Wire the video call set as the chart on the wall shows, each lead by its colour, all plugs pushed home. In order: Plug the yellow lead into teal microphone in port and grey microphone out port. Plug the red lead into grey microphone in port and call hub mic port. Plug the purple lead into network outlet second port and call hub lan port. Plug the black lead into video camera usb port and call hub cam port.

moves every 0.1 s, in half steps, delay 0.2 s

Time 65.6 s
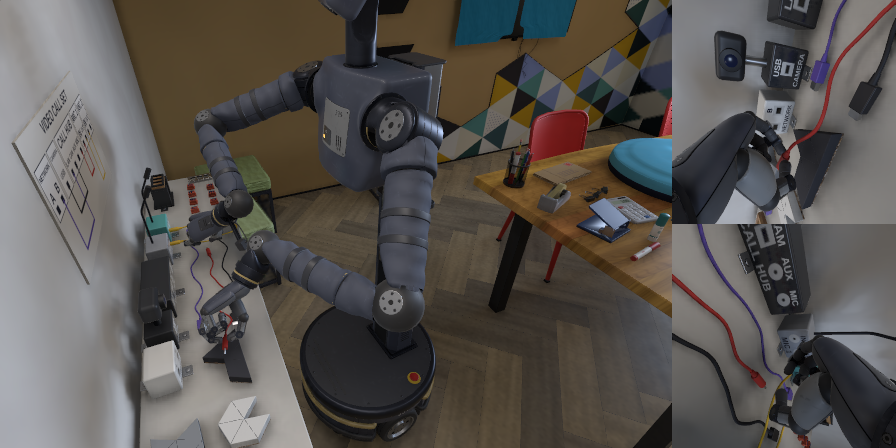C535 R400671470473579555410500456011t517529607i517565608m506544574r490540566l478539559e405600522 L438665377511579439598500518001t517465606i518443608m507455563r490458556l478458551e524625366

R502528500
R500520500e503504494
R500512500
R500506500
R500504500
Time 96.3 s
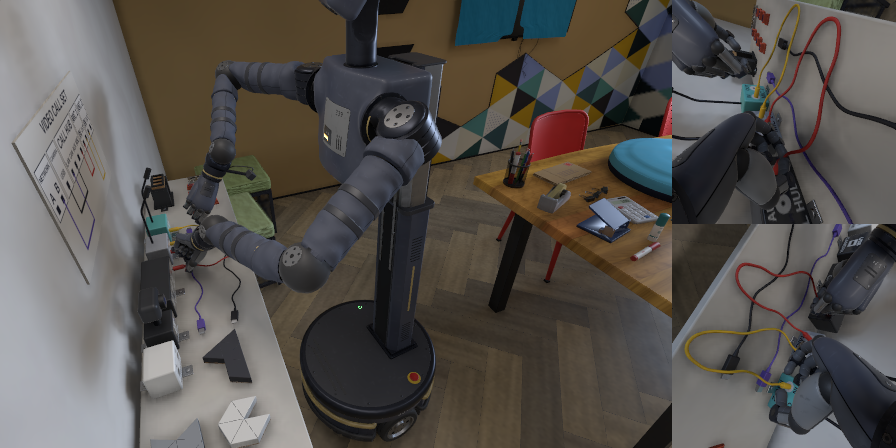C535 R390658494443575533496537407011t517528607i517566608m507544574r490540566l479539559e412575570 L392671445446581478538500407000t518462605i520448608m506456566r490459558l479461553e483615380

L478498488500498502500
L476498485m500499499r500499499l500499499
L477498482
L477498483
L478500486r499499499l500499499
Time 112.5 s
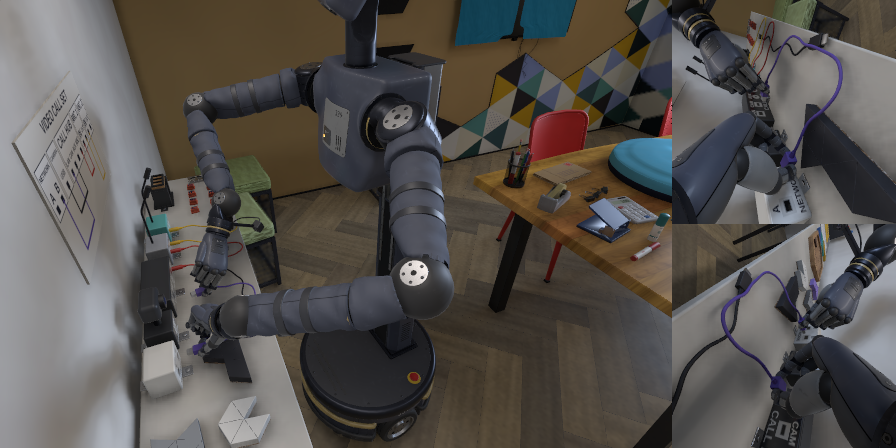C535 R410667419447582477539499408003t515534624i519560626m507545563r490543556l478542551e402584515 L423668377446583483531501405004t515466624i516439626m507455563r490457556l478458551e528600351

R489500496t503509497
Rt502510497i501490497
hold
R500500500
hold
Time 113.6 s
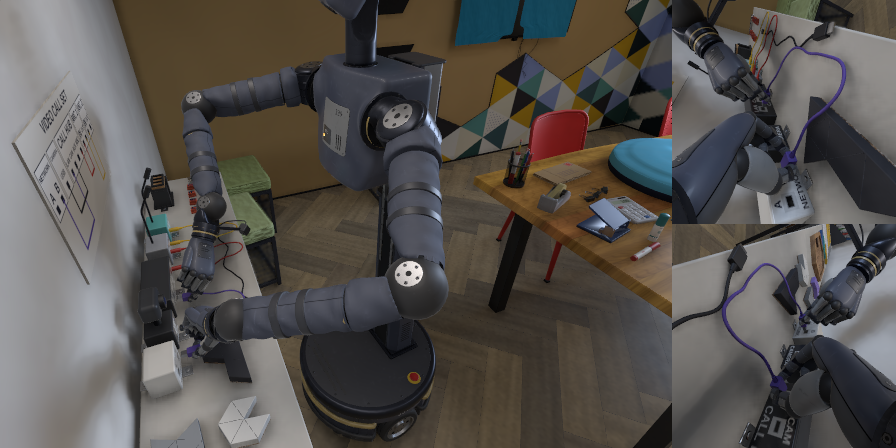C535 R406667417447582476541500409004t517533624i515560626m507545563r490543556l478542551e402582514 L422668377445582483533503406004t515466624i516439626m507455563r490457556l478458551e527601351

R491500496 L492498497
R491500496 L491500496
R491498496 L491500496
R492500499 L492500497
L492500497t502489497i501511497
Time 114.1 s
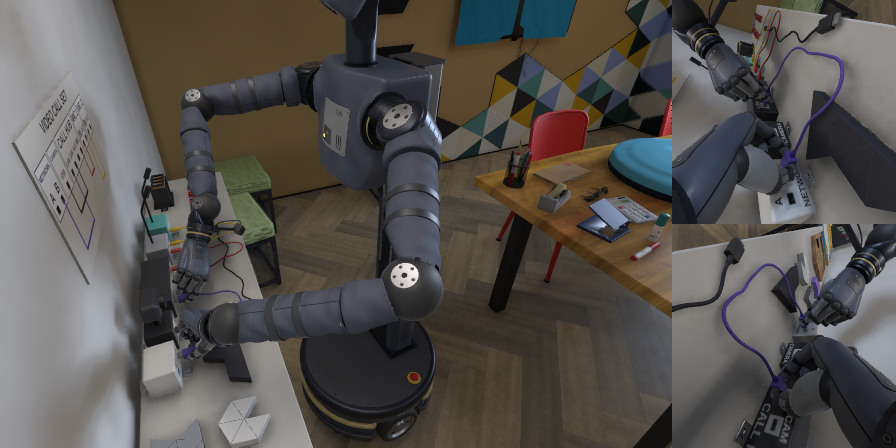C535 R404667416448582476542501409004t516533624i515560626m507545563r490543556l478542551e402580512 L420668376445582484533504406004t516466624i516439626m507455563r490457556l478458551e525602352

Rt499511497i502487496 Lt502487496i501513496
Rt500513496i503485495 Lt502485495i502515495
Rt500516495i503483494 Lt501484495i502518494
Rt500518494i503481493 Lt501481493i503520492
R494500499t502528488i505472487 L495500495t502472488i505529487l500500501
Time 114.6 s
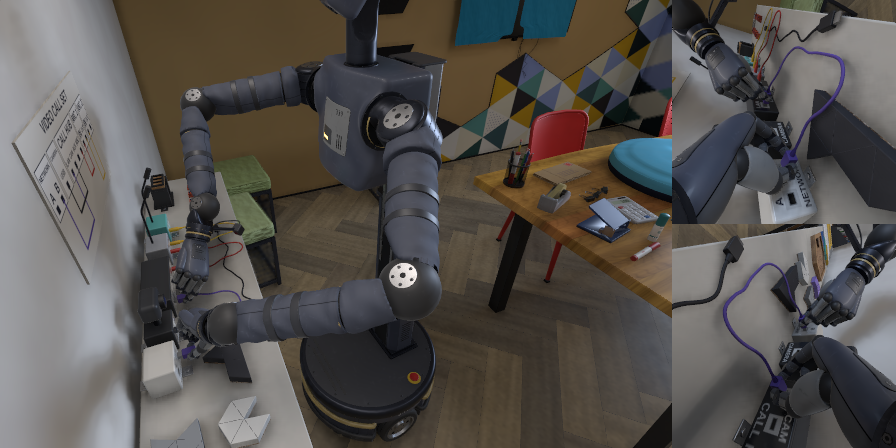C535 R403667416448582476542501409004t516533624i516560626m507545563r490543556l478542551e402580512 L419668376445582484533504406003t517465624i516439626m507455563r490457556l478458551e525602352

R492500499t502532485i506467483 L493500493t503469486i507532485
R490500498t503533485i507466483 L491500492t503469485
R489502496 L487500492i507533484l501500500
R487502495 L487500492
R487502495 L487500494
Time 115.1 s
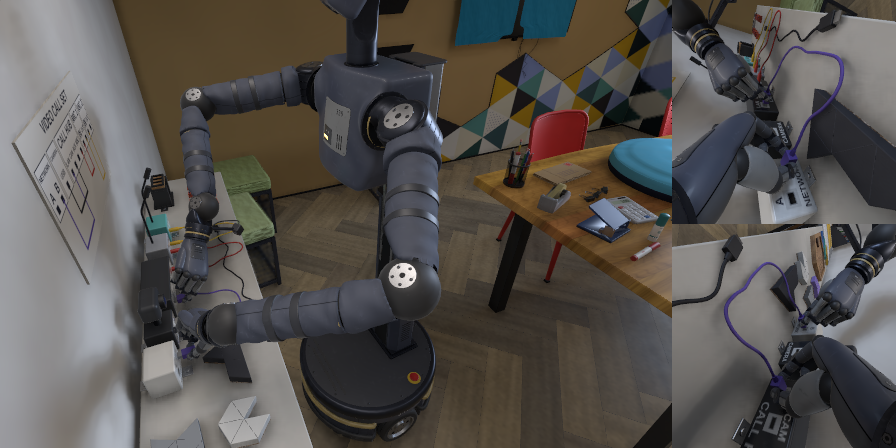C535 R403667416448582476543500409003t516534624i516560626m507545563r490543556l478542551e402580512 L419668375445582485532504405002t517464623i515438626m507455563r490457556l478458551e524602352

L487498494
L489498492
R488502498 Lt501471486
hold
hold
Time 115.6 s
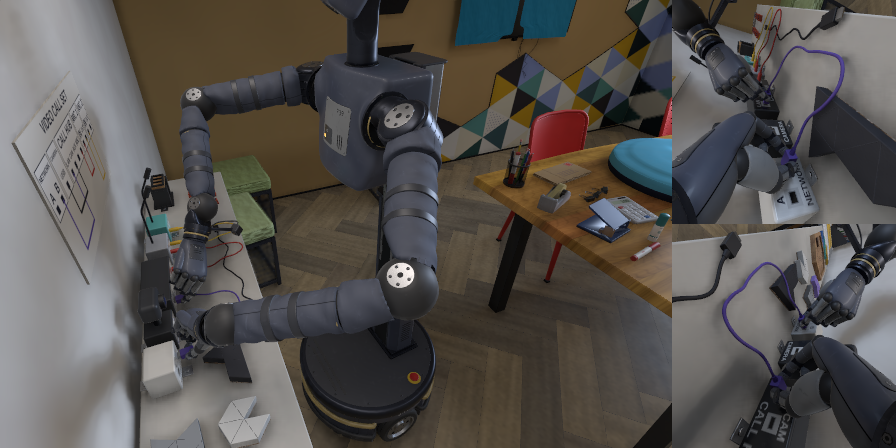C535 R402667416449582476543500410003t517534624i516559626m507545563r490543556l478542551e402580512 L418668375445582485532504405002t517463623i515438626m507455563r490457556l478458551e524602352

R492502501t501524490i505475489 L493500493t500479491i504525490
R496502501t500507498i501492498 L497500495t500494498i501508498
R500502502t500499500i500501500 L502502500t500501500i497499500
R504500503t500498500i500502500 L508504503t498501500i491497500e505492495
R507500505500502502500t500497500i500503500 L508500503498498500500t500502500i497497500
R511502504498504500500t500496500i499504499m500500501 L511502506t501503499i499497499
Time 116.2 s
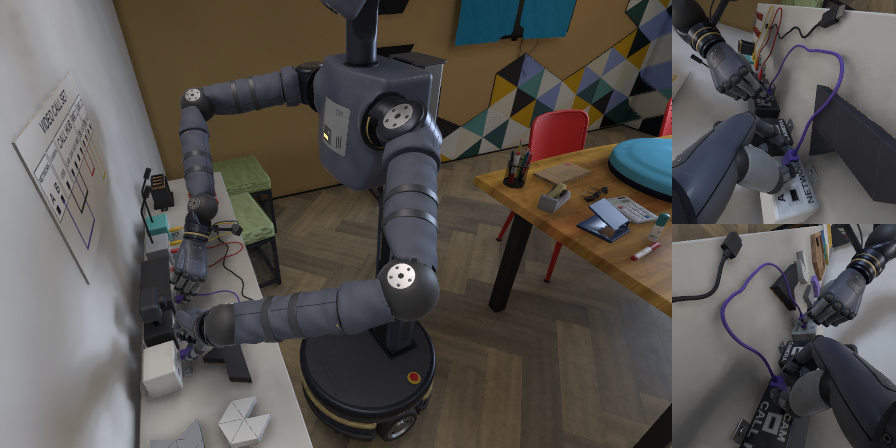C535 R403667416448582476542501409006t516533624i515562626m507545563r490543556l478542551e402580512 L419668375445582484533504406005t517466624i517437626m507455563r490457556l478458551e524601352

R517504505498504500500i500504499m500501504r500497503l500500503 L516502511496496499500i499497499
R519504506500506500500t499498500i500502499m500500505r500498506l500499504 L520502512496494499500t500502500i499499500
R517502505m499499507r500499505l501497504 L517500509496494499500t499502501m500500503r500500503l500500502
R514500503500504500500i500499500m499499504r500500503l501498504 L513502506498496500500t498502501i500501500m500500504r500502506l501502505
Rr500500502l500500503 L505500505t498502501m500501508r500501504l500501503
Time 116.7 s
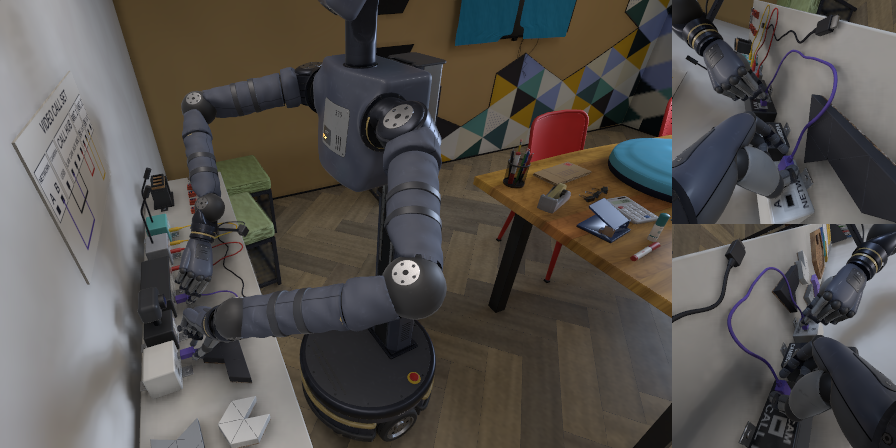C535 R406668417447582478539500408012t516529624i515566625m507545567r490540560l478541554e402583514 L422668377446582480536501407010t517469623i515433626m507455563r490457556l478458551e527598350

Rm500500502r500500502l500500503 L502500502500498500500i500501499m500501504r500503504l501502505
Rr500500502 Lr500502504l500500503
Rm500500502r500500502 Li500501500m499500502l500500502
Rt499504500i500496500m500500503r500500503l501500501 Lt499496500i500504500m499500505r500500503l500501502
Rt499505500i500495500 Lt500495500
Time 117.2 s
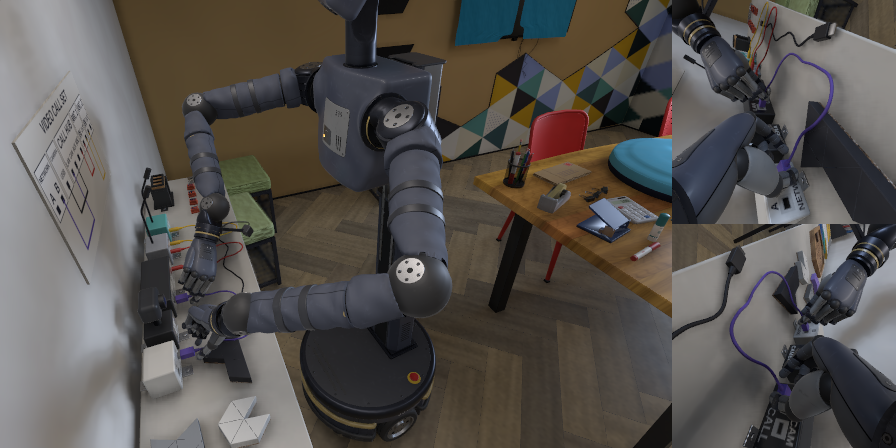C535 R407668417447582479537500407011t515528624i515566625m506544571r490541564l478539559e402584514 L424668378447582478538500408011t515471624i515434625m507456569r490460564l479460558e528598350

R498502500t500505500i500495500 L498500498t500495500i501505500m500500503
Rt500504500i500495500 Lt500495500i501505500
Rt501503499i501496499 Li501505500
Rt501514495i502486495m500500498r500500498l500500498 Lt500492498i501508498m500500499r500500499
R498500500t501504499i501495499m500499500r499500500l500499500 L496498499t500499500i500502500m500501500r500500501
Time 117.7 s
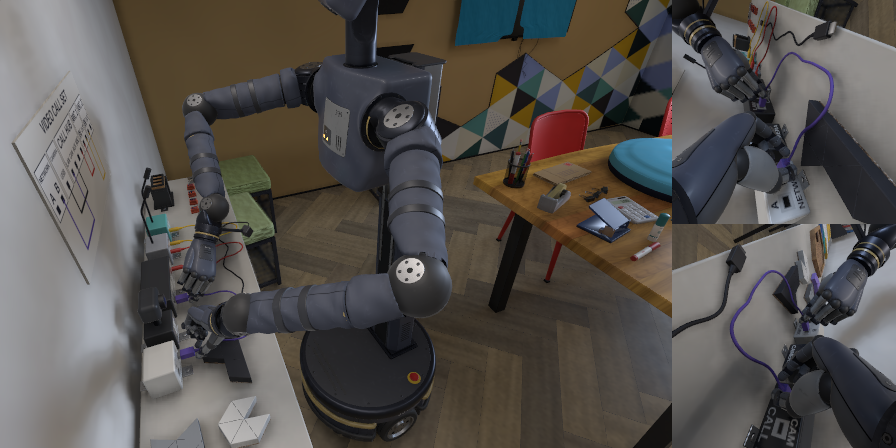C535 R407668417447582479537500407002t515534624i516560626m506544574r490541566l479539559e402584514 L423668377447582478538500408002t515465625i516440626m506456574r490460566l478461559e528598350

R490500498t501514495i502486495m500500498r500500498l500500498 L491498496m500500501
R482498497t503525489i505476488m500500497r500500497l500500497 L483498493m500500501r500500501
R475498493t503529485i506472484m500500497l501500497 L479500490t499501500i499499500
R469498492t502527487i505475486m500500497r500500497l501501497 L474498487
R463500491t502524489i505477488m500500497r500500497 L469498480t498501500
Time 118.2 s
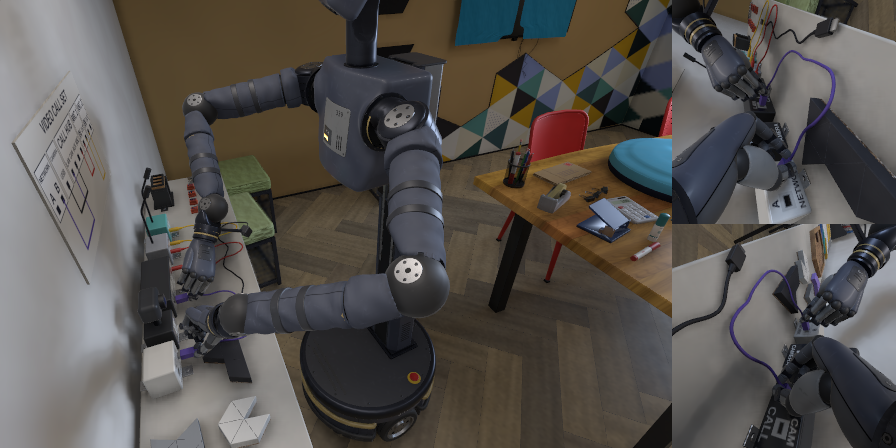C535 R406668417447582478538500408000t517539623i517554624m506544571r490541563l479539557e402584513 L422668377447582479538500407000t517463624i517444625m506457575r490460566l478461559e526599351

R459500490t501522490i504478489m500500497l500500498 L466498477t497501500
R461502491t500519492i503480491m500500497r500500497l500500498 L471502482
R463502489t500517493i503483492m500500497l500500498 L471504482
Rt500515494i502485493m500500497r500501497l500501498 L470502484t496501500i498498501
R465498489t499514495i501486494m500500497 L470500484t497499500i499498501
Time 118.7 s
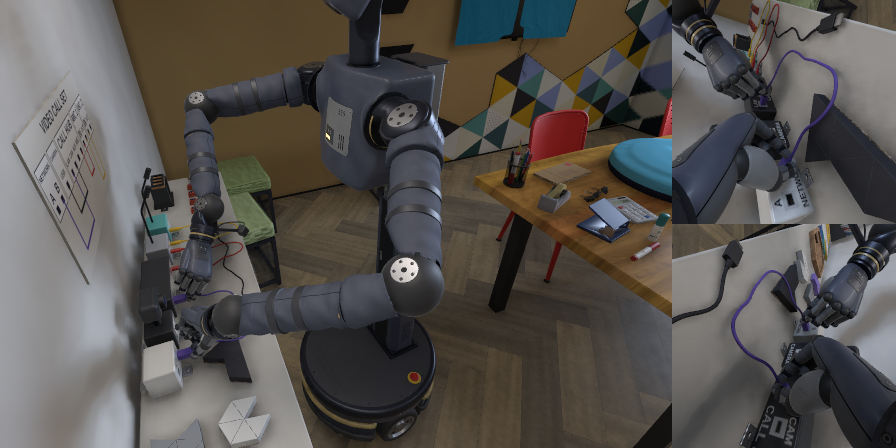C535 R405668417448583478539500408000t518539623i518554624m506544566r491540559l479540553e402583512 L421668377447583480537501407000t517464624i517444625m506456575r490460566l478461559e524600351

Rt499514495i502487495m500501498l500501499 L471500482t498492498i500504499m500500498r500499498l501500499
R463496491t499516494i502485494m500501498r499501499l500501499 L471498478t499485495i501510496m500500497r500500497l501500497
R463496493 L473500479497498504500t499485495m500500497r500500497
R462500495 L471502478t499489496i501508497m500500497r500500497
Rt497515495i499486494r500501499 Lm500500497r500500497l501499498
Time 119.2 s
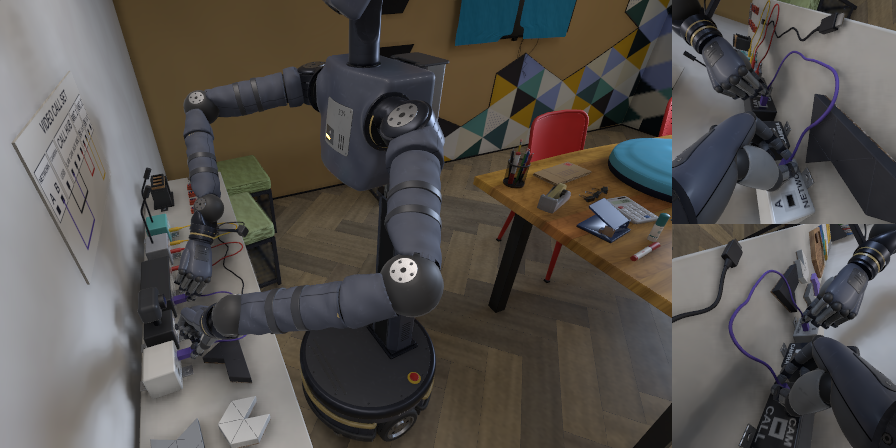C535 R405668416448583478539500408000t520538623i519553624m506545563r490542557l478541551e402583512 L421668377448583480537501407000t518462624i517445625m506456573r490460564l479461557e524600351

Rt497513495i499487494 Lm500500497r500500497l501499498
Rt497512496i499488495 Li500509497m500500497r500500497l500500498
Rt498510497i501490496 L473502479t497488496i500510496m500500497r500500497l500500498
Ri500490496 Lt498488496m500500497l500500498
R463500493t498509497i501491497 Lt498489496
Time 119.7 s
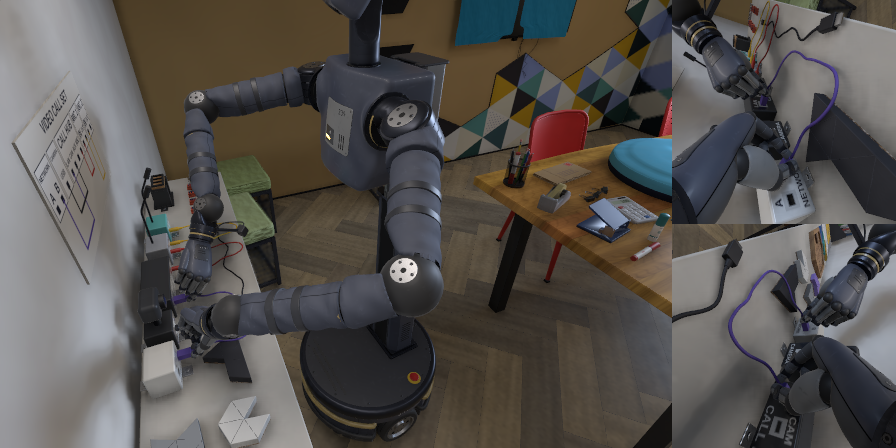C535 R405668417449583478539500408000t519539623i518554624m506545563r490543556l478542551e402583512 L421668376447583480536500407000t518462624i517445625m506456568r490460560l479460554e524600351

R467500494t497503498i499497498m500499504r500499502l500499501 L475502481t498496498i500504498m500500501r500500501l500500501
R472500495t497493500i499507500m500499507r500498506l501498506 L480500486t497506500i499494500m500500502r500501503l500499504
R480500496t496488501i498512501m500499510l501498505e499498504 L488500490t497512501i498489501m500500508r500499505l500501504
R490498500t497487502i498514502l500499504e500498502 L494498497t496513501i497487501m500500506r500499504
R506496503t498491501i497513502m500500505r500500502e499500504 L504488503t497510501i497487502m500500505r500499503l500500502
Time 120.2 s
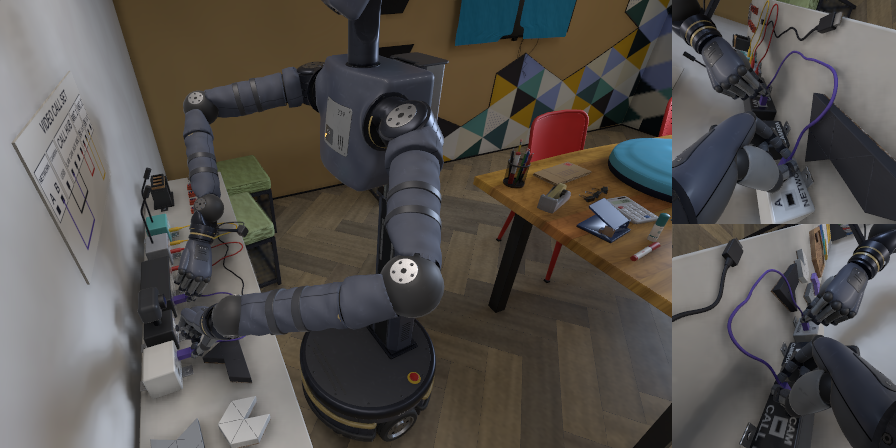C535 R404668417448582478538500408002t516533624i518558624m506544569r490541561l479539555e402583513 L421668376447582479537500407001t517466624i517443624m506456569r490461562l479460556e525599351

R517490507t499497500i497506500r500500502l500500502e499498506 L512478510500496502500t499503500i497487502r500500502l500500502
R523476516500502500500i499500500r500500502e496486513 L525472519500488500500i499498501r500500502
R520466526500504500500t500501500i500497500r500500502e494482523 L528466525498480500500i500502500l500500502
R509474538500508500500r500500502l500500502e494488533 L524474527500474498500
R499482549500510500500r500500502e494490542 L515484527500470500500
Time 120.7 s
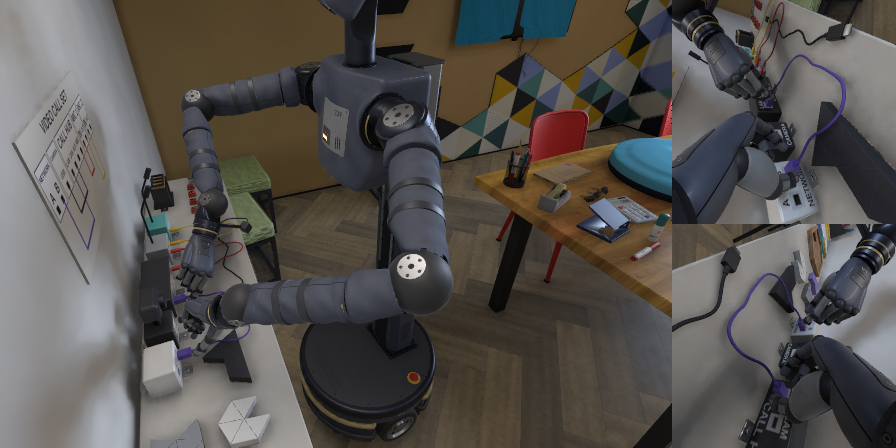C535 R408664420447582479536500407015t515526624i515569626m506544574r490541564l478539558e401580516 L425662379448582474545499411016t515474624i514430626m506456574r490460565l478461559e529594349

R494486554500512500500e495492548 L509490526500468500500e521536510
R491486572500516500500e496496564 L513490531500460500500i500501500e519560520
R488486597500522500500l501500500e502498590 L517486538498448500500e509574528
R484486617500526500500e507496605 L519486542498440502500
R483486625500528500500 L516488544498438502500
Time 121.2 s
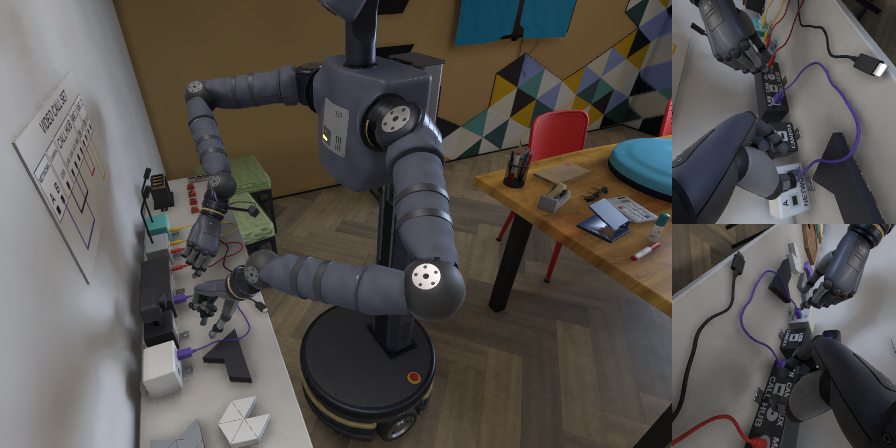C535 R406659438444582487523500403014t515526625i515567626m506544574r490541566l478539559e400579533 L430659387461582458573499431015t515474624i515432626m506456574r490460566l478461560e533605352

R482486619500528500500 L517494542498436502500
R483488613502528500500 L517498540498436502500
R485490591502522500500e529490583 L517500540498438500500
R490494563500514500500e524490557 L517500540498438498500
R493496535500508500500 L517502540498438498500
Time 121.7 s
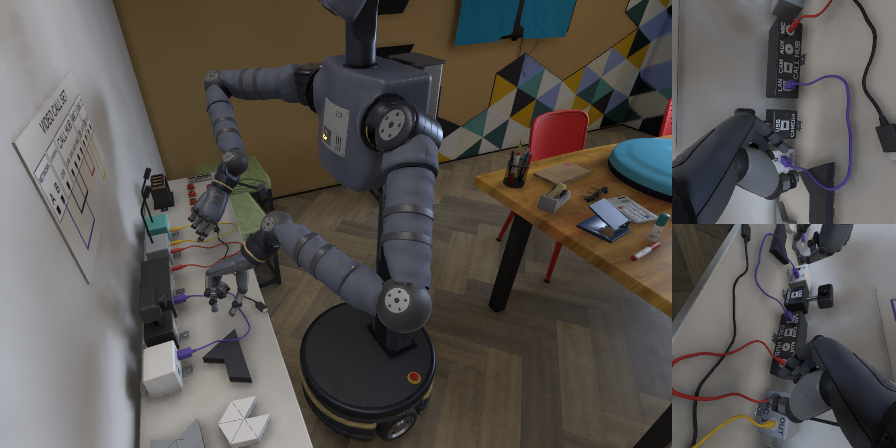C535 R402656469443582500499500400014t515526625i515567626m506544574r490541566l479539559e407578561 L435657397490581442599500483015t515474624i515432626m506456574r490460566l478461560e523625366

L517504540496438497500
L515506537496444499500
L512506535498454500500e483566615
L513508531498458500500e519588662
L520518534498456498500e529576684
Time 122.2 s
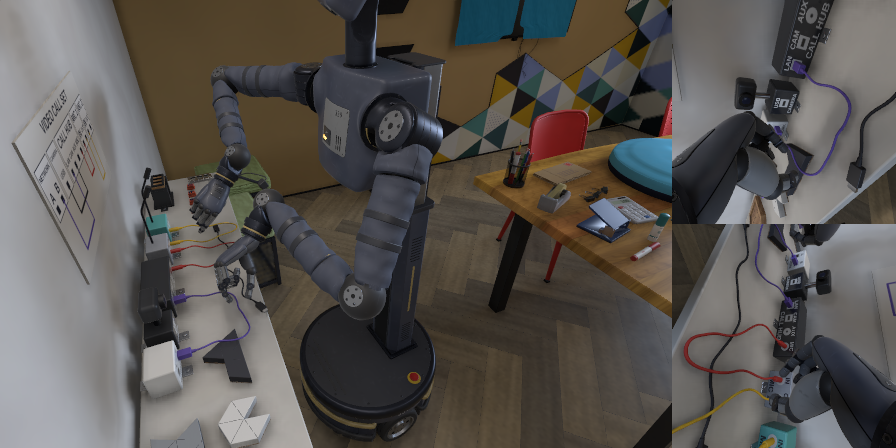C535 R401655474443582502495500400014t515526625i515567626m506544574r490541566l479539559e409577566 L440657407520581445594501535015t515474624i515432626m506456574r490460566l478461560e510641390

L523524539498450498500e520546679
L520522536496456497500e510520642
L513516527496470497500e503504594
L507510516498484498500e501498549
L503506507500494500500e501498518
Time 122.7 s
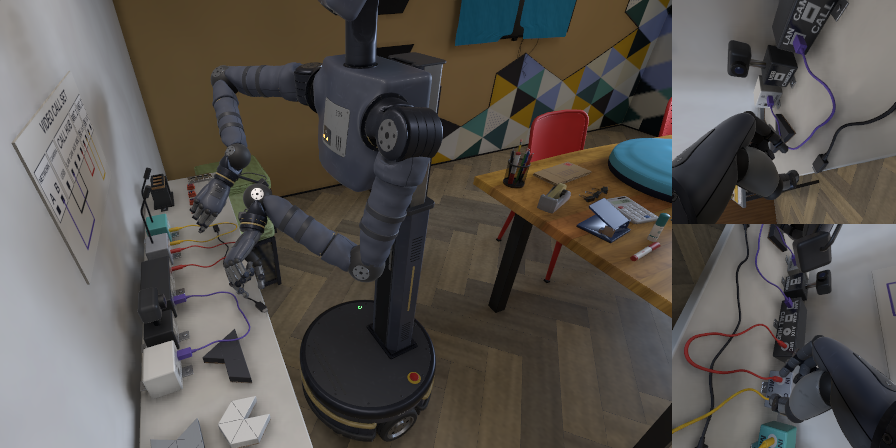C535 R401655474443582502495500400014t515526625i515567626m506544574r490541566l479539559e409577565 L446662416541580456573500569015t515474624i515432626m506456574r490460566l478461560e515652429

hold
hold
hold
L500510500
L500524500e504502489
L500538500e504502476
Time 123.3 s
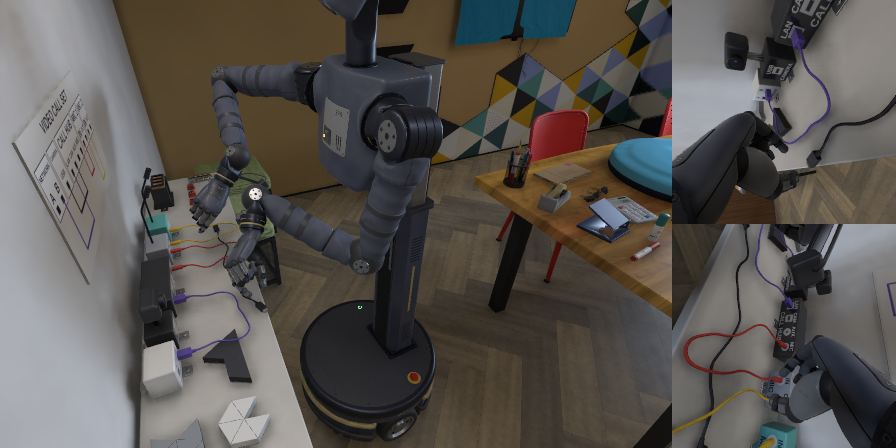C535 R401655474443582502495500400014t515526625i515567626m506544574r490541566l479539559e409577565 L447663417542580458571500571015t515474624i515432626m506456574r490460566l478461560e515652432

L498546500e503502472
L498542500e503500474
L500532500e503500484
L502520500e503500494
L502510500
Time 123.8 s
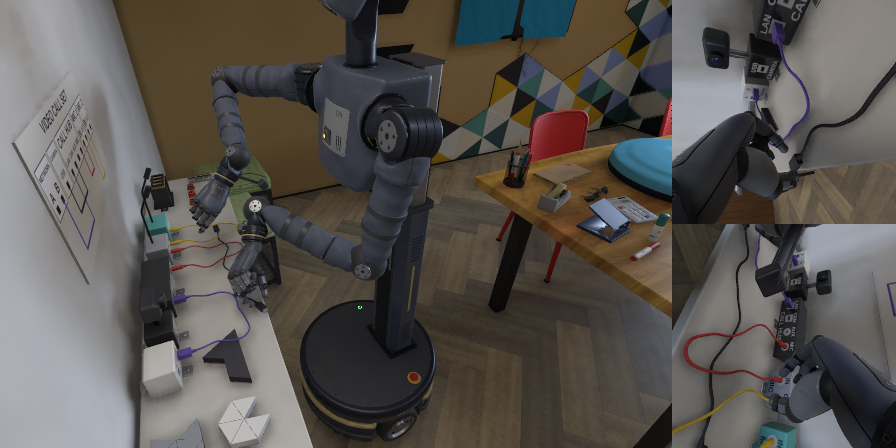C535 R401655474443582502495500400014t515526625i515567626m506544574r490541566l479539559e409577565 L447674417542580457571500571015t515474624i515432626m506456574r490460566l478461560e516652426

hold
R500500500
hold
Li501501500
Lt500496500i501505500
Lt500495500i501506500
Lt500495500i501506500
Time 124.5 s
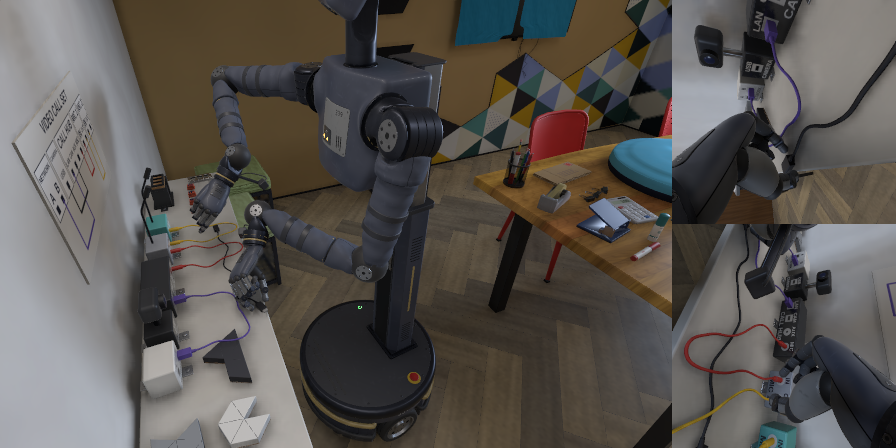C535 R401655474443582502495500400014t515526625i515567626m506544574r490541566l479539559e409577566 L447674417542580457571501571015t515474624i515432626m506456574r490460566l478461560e517652426

Lt500496500i501508499
Lt500496500i501509499
Lt500496500i501509499
Lt500496500i501508499
Lt500501500i501509499
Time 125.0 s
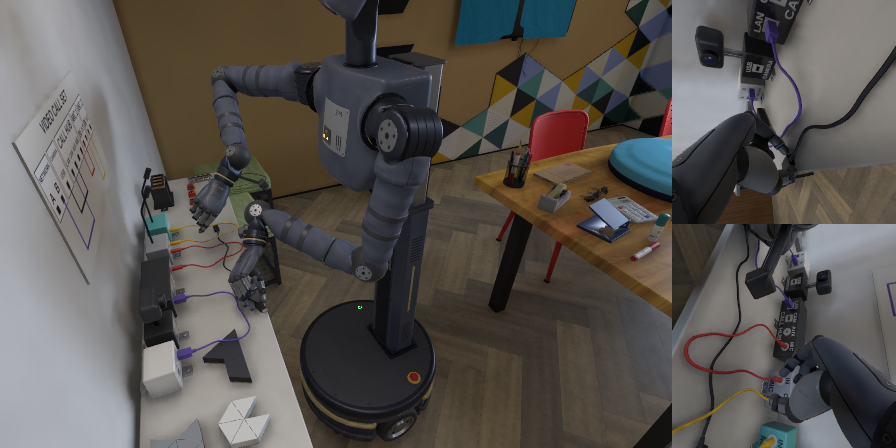C535 R401655474443582502495500400014t515526625i515567626m506544574r490541566l479539559e409577566 L446674416542580457571501571006t515467624i515436626m506456574r490460566l478461560e517652425

Lt501493498i502511497l501500499
Lt501486495i503518494m500500497r500500497l501500497
Lt502479492i504523490
L504500501i504522491m500500497
R500500498500502500500 L504494499t502480493i504523491m500500497r500500497l500500498
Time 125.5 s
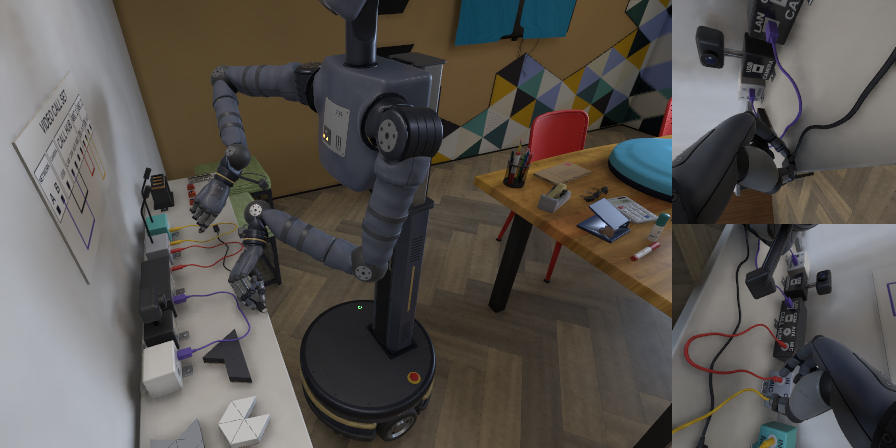C535 R401655474443582502495500400014t515526625i515567626m506544574r490541566l479539559e409577566 L446674416542580457571501571003t515466624i515439626m506456572r491460564l479461557e517652425

R506500491500508500500 L506484489500502498500i504522492m500500497l500500498
R511502482502518500500 L508476477500506500500t502486496i503516495m500500497r499500497l501499498
R518502467502532500500 L517474454500514500500t501491498i502511497m500500497r499500497l501499498
R527502454502544500500 L525478431500520500500t501490497m500500497l500499498
R532502447502550502500e473548371 L533484410500526500500m500500497r500499497l500500498
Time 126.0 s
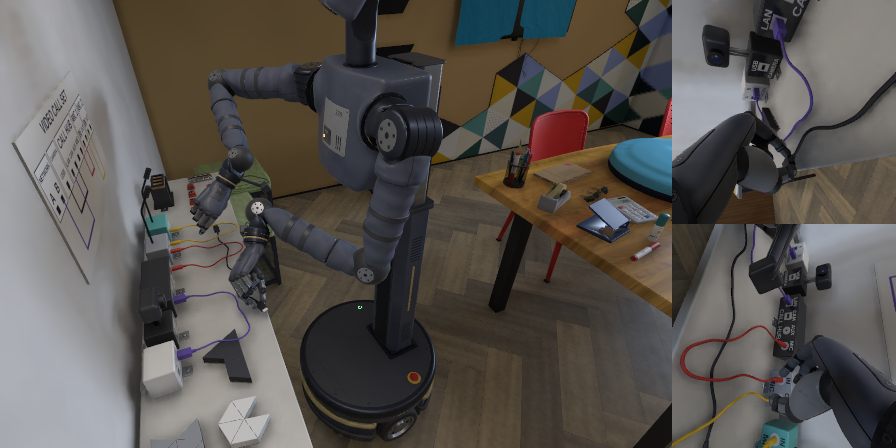C535 R403656471444582511481500402014t515526625i515567626m506544574r490541566l479539559e406581557 L449670411540580455574500567004t515467624i516440626m507456568r490460560l479460554e519652421

R533504445502554502500e485550361 L539488397500530500500i501510497m500500497l500500498e584494430
R533502445502554502500 L542490392500532500500t502488496i502512496m500500497l500499498e596484430
R532502447502554502500 L542490392500532500500t502486496i502514495m500499498r500499499
R532506447502556502500 L543490390500532500500t502484495i502516494r500499499
R533508445502556502500 L540492392500532500500t502482494i502518493r500498499
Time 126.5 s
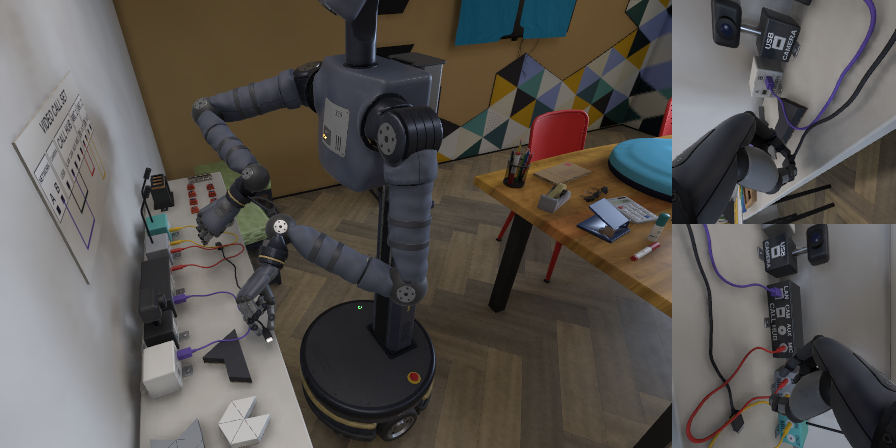C535 R413656456457581539433501426014t515526625i515567626m506544574r490541566l479539559e403594522 L459666381525580445591500541004t515467624i516440626m507455563r490459557l478459551e542649400

R535514443504552503500e538522383 L536492403500530500500t502480493i503519493
R533520445504546503500e535478378 L531492418500526502500t503478492i504521492
R524516458502536502500e528468405 L523494441500518502500
R515512472500524502500e523482441 L515496462500510500500
R506508487498512500500e513496474 L505498483t502485495i501515494
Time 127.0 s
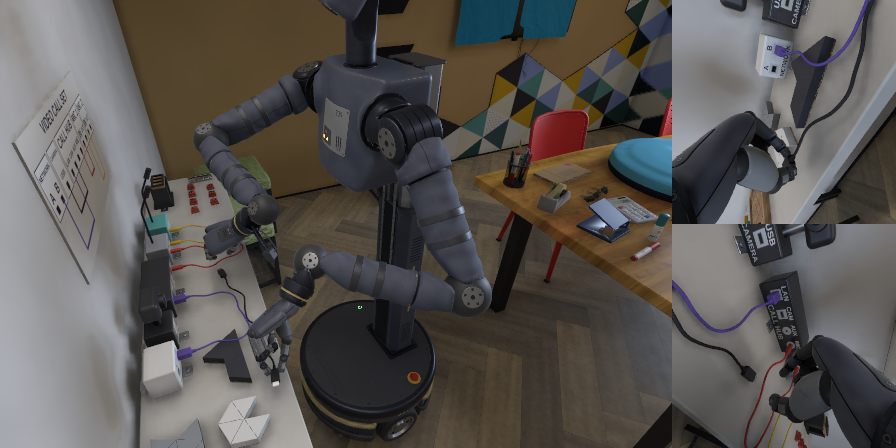C535 R421660444475580555409500458014t515526625i515567626m506544574r490541566l479539559e413598492 L467664360512580441598500520004t515466624i517440626m507455563r490457556l478458551e563632380

Re503498492 L501498496498502500500t501490497i499511496
R500502502 L500500502t502490497
L500500500500500500500i501511497
hold
L500500500
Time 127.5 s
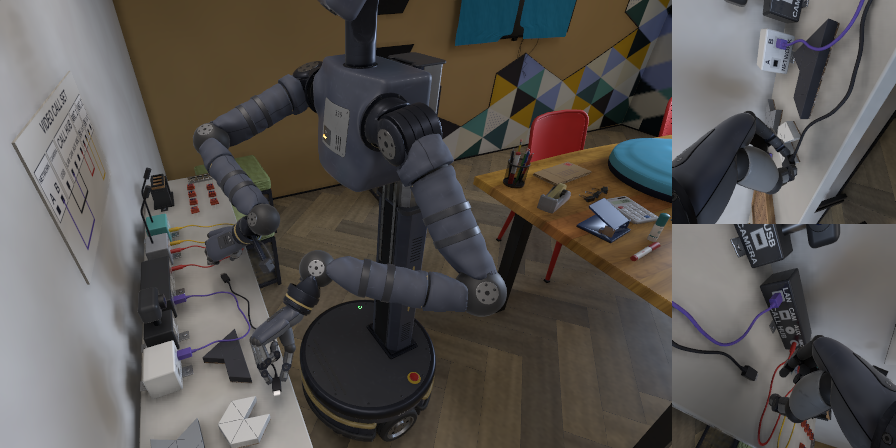C535 R422661442478580556407500463014t515526625i515567626m506544574r490541566l479539559e414597489 L467664358510580441598500518004t516467624i515440626m507455563r490457556l478458551e565630378

hold
R500502500500496500500
R501506494500488500500
R502512488500478500500
R503522482500470500500
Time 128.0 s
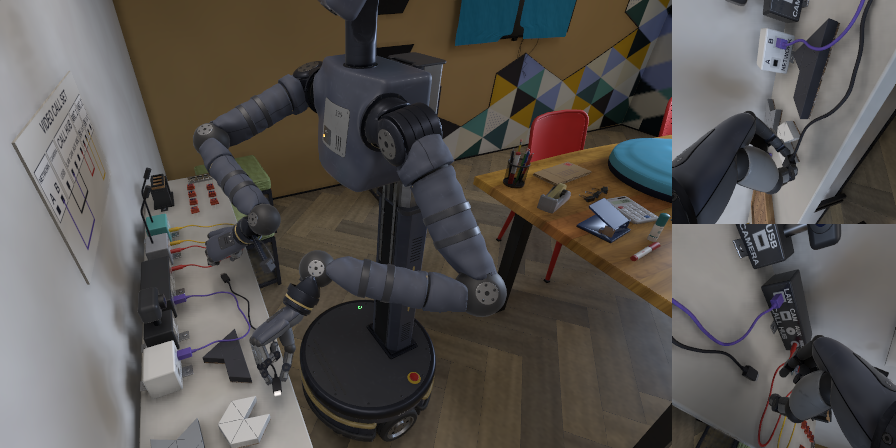C535 R422662441476580555409500459014t515526625i515567626m506544574r490541566l479539559e414597489 L467664357511580441598500518004t516466624i516439626m507455563r490457556l478458551e565630378

R505534485500472500500
R504542491500482500500
R501542496
R500534500e507510495
R502524500e505506497
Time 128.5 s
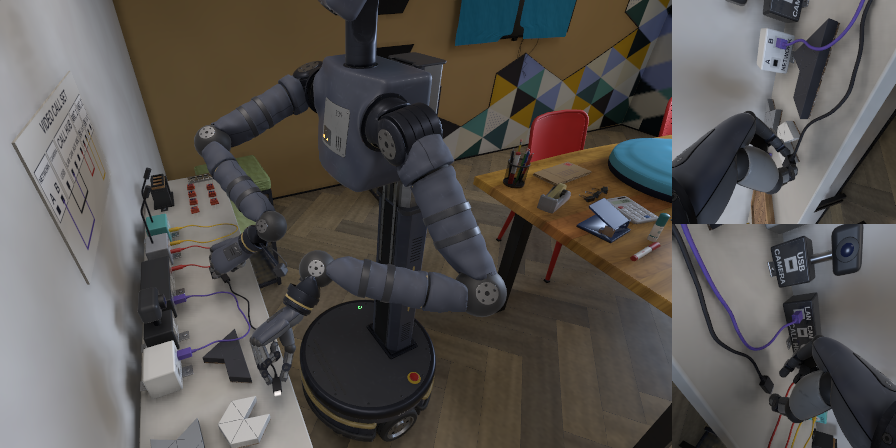C535 R423671438466580550418500442014t515526625i515567626m506544574r490541566l479539559e416599488 L467664357511580441598500518004t516466624i516439626m507455563r490457556l478458551e565630378

R500514500
R500508500
hold
hold
Rt501503500i500497500
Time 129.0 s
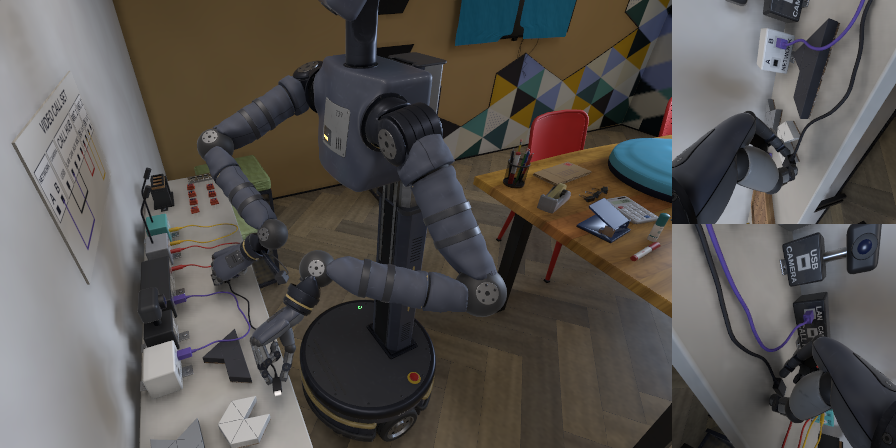C535 R423674438465580549418500443014t514526625i515567626m506544574r490541566l479539559e417601488 L467664358511580441598500518004t516466624i516439626m507455563r490457556l478458551e565630378

Rt501506500i501494500 L500500500t500490497
hold
Rt501506500i501493500
Rt500505500i501492500
Rt500505500i501491499
Rt500506500i501489499
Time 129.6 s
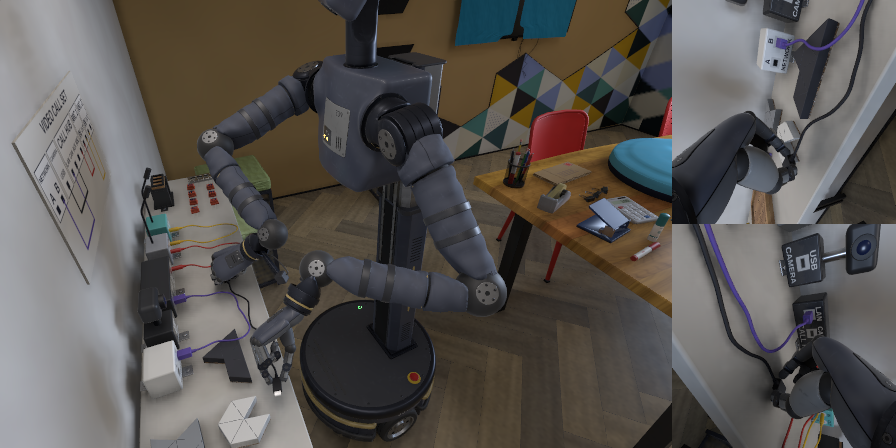C535 R423674438465580549418500442006t515533625i515564627m506544574r490541566l479539559e417600487 L467664358511580441598500518004t516466624i516439626m507455563r490457556l478458551e565630378

Rt501506498i502488497
Rt501513495i503481493m500500497r500500498l500500498
Rt503520491i505475489r500500497
Rt503521492m500500497l501500497
R504500503500498498500i504476490m500500497r500500497 L495498507500506500500
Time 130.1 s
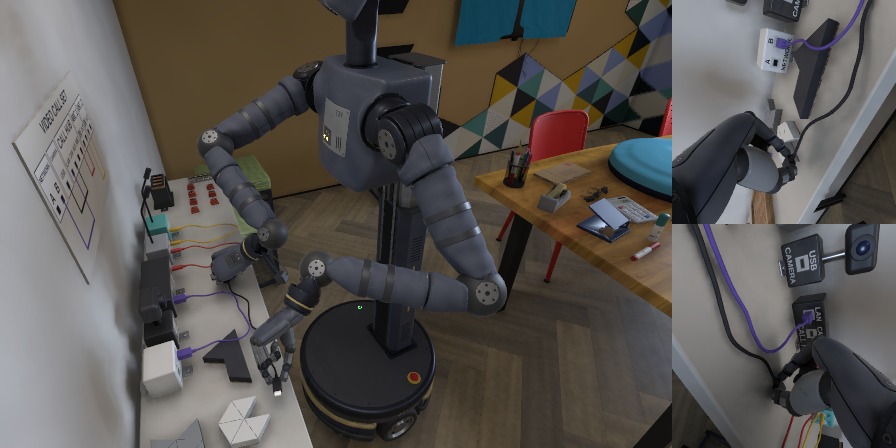C535 R422674438465580549418499443003t515534624i516561627m507544572r490541564l479539558e417600487 L467664358511580441598500518004t516466624i516439626m507455563r490457556l478458551e565630378

R506498501i500476490m500500497r500500497l501501498 L489498514500512500500
R502486500500494498500m500500497l500500498 L478498529500526500500
R500470500500488500500t504517495i503481493m500500497r500500497l500500498 L469496545500540500500
R500468500500476500500t502511497i503487496m500500497l500500498 L461494558500550502500
R500474500500464498500t501511497m500500497r500501497l500501498 L456496563502556502500t500489497i502512496
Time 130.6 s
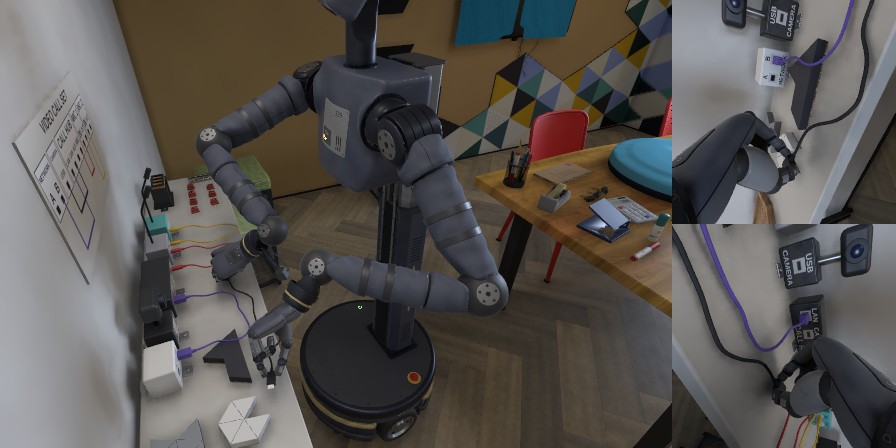C535 R423670438463580547421500438003t514534624i515560626m507544568r490540560l479539555e415598489 L463664364500580440600500499004t516466624i516439626m507455563r490457556l478458551e565628376

R500478500500454498500i502487496m500500497l500501498e473456526 L453498565502558500500t500487496i502514495
R498482500500448500500t500512497r500501498l500501498e471460535 L453500565502558500500t501485495i503517494
R498484498500444500500m500501498e472482554 L454502563502558502500t502482494i503518493
R498488500500444500500t501513496i502486496r499501499l500501499e471496570 L454504563502558502500t502480493i503519493
R498494500498446500500t501515495i502484495e474488566 L452508562502558500500t502479492i503521491
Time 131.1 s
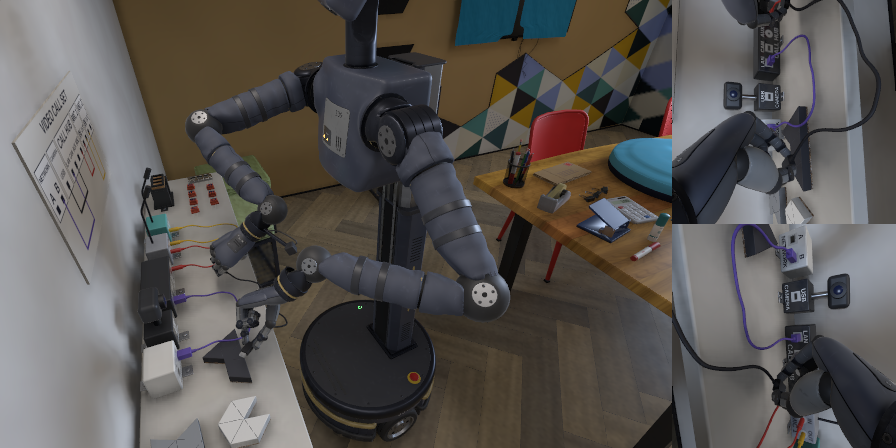C535 R422665436446580527455500411004t513533625i516559626m507544564r490541557l479541552e408589497 L449663381468580449586501449004t515466624i516440626m507455563r490457556l478458551e559621367

R496500499498446500500t502517494i503482493r499501499 L452510562500558500500t503479492i504521492
R496504499498446500500t502519493i503480492r500501499 L453510558502556502500i504521492
R496508499500446500500t503521493i503478491 L455508557502552502500t503480493
R496508501500446498500t504523492i503478491e487482561 L463504544502542500500
R496508501498450498500e491492559 L476504530502530500500
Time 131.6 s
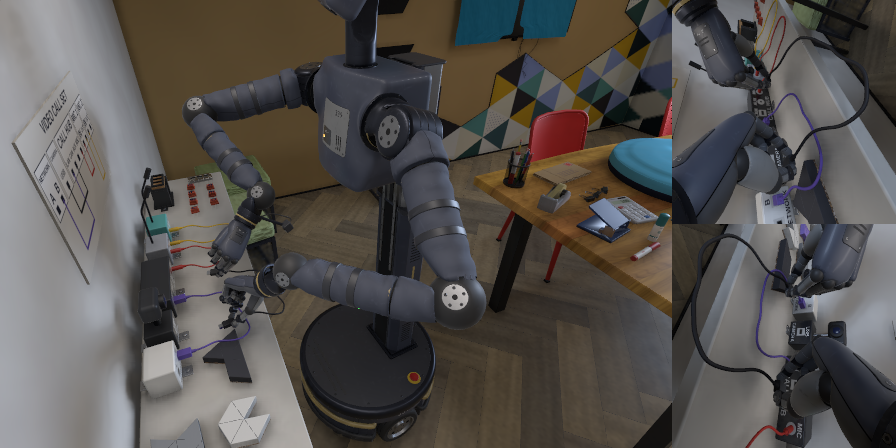C535 R421665435440580497504499400004t510533624i516558626m507545563r490543556l478542551e402584513 L436666398446579471549502413003t515466624i518440626m507455563r490457556l478458551e544617359

R496506501498462500500e494492542 L487502516500516500500t503481493i501520492
R496504499500474500500 Lt503487496i500514495
R498502498500486500500t504518494i503482493 Lt503490498i500511497
Rt503511497i502488496m500500499 L502500498502500500500t502490497
Rt503512497 Li501511497
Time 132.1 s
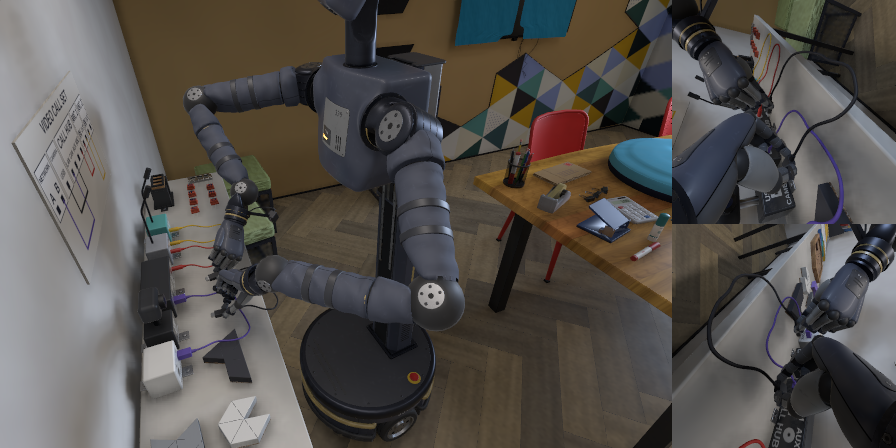C535 R420666434444580478535499406004t510533624i516558626m507545563r490543556l478542551e401581522 L432666403443579479536502407004t516467624i516440626m507455563r490457556l478458551e538615358

R500500500500500498500
L500500502
R500500500
Rt503511497i501490496
Rt503509498i500491497m500500501
Rt503508499i500492498m500500502r500500501l500500501
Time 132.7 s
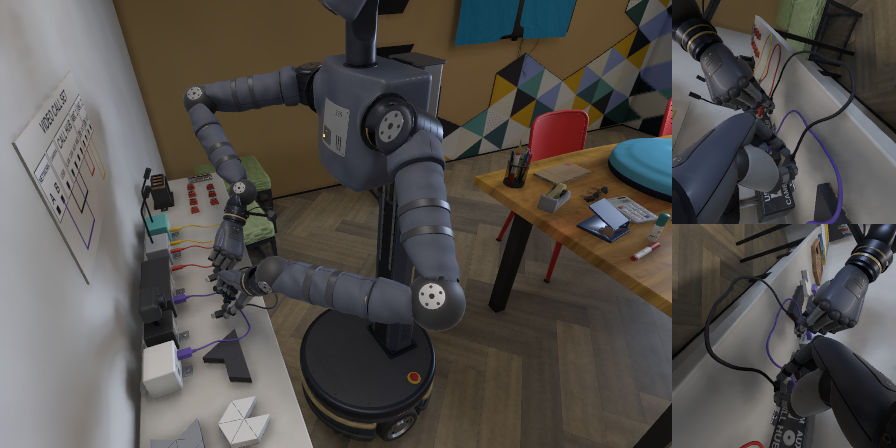C535 R420666434444580478536499407004t510532624i517558626m507545562r490543556l478542551e401581522 L432666403443579480536502407004t516466624i515439626m507455563r490457556l478458551e538615358

Rt503507498i501493498m500499503r500499502l501499502
Rt503507498m500499504r500499503l501499503
Rr500499503
Rm500500502
hold
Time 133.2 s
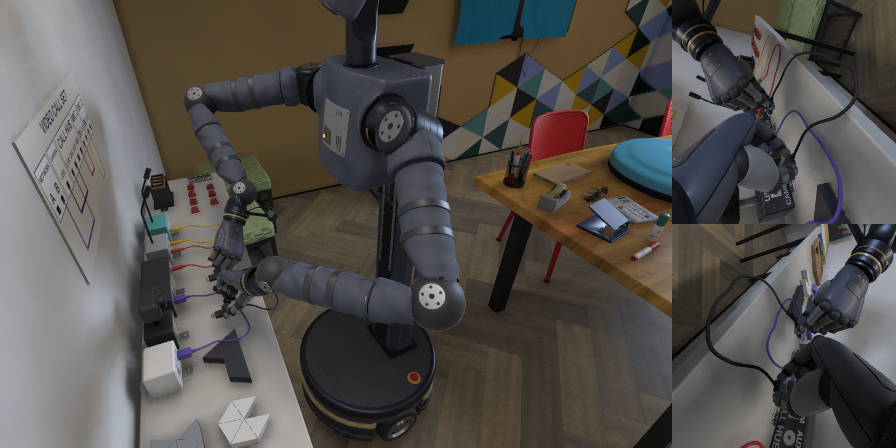C535 R420666434444580478536499407005t512532625i516559626m507544566r490542559l479541553e401581522 L432666403443579480536502407004t516466624i515439626m507455563r490457556l478458551e538615358

Lt500490497
Rt502509498i501492498m500500501
R500504502t502512497i501489497m499500500r500500499
R499512506t502513497m500501498r500501498l500500498
R498522510i502487496m500500497
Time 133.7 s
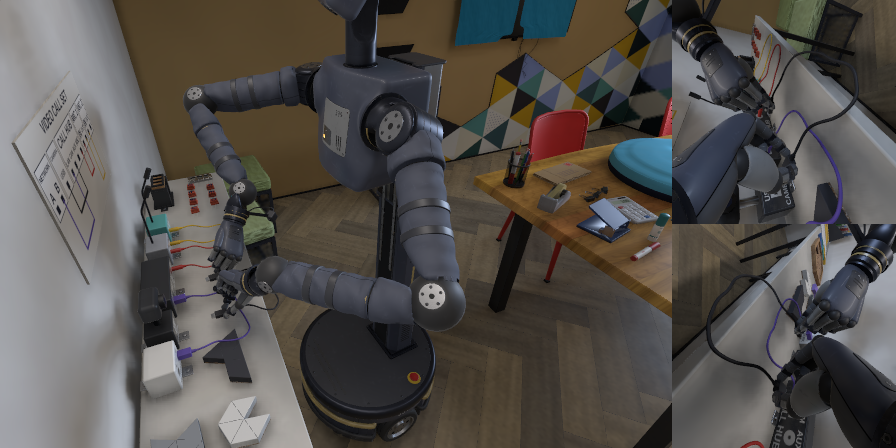C535 R420666434444580478536499407005t512532624i516559626m507544567r490541560l479541554e401581522 L432666403443579480536502407004t516466624i515439626m507455563r490457556l478458551e538615358

R497528514t501512497m500500497r500501498
R498526512m500500497r500501498l500501499
R499522508m500501498l500501499
R500516502l500501499
R502510500
